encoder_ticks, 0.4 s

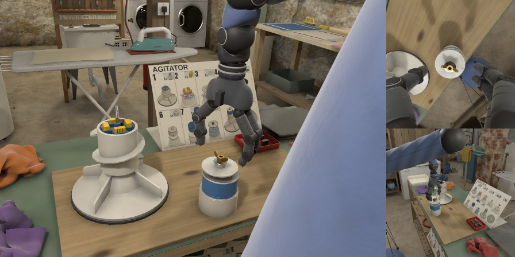R joints 127 53 -125 137 -71 11 -26, 535 -285 192, 1 1 -100, -96 -27 -1, 104, tips 0 -64 176, 15 62 178, -15 62 178. Torso joints 670. Camera 64 217 576, 68 -58 -44, -63 -77 5
3491,2650,626,3608,1239,2171,1753,104,0,-64,176,15,62,178,-15,62,178,670

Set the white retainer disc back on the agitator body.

3456,2650,619,3606,1250,2132,1750,104,0,-64,176,15,62,178,-15,62,178,670
